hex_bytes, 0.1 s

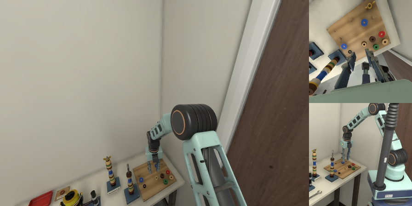R -5 672 473, -1 100 0, 97 0 22, 38. Base. Camera 799, 0 38 93, 100 0 0

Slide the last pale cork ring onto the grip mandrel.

7E290188F7EA7FB78BB9F800800800
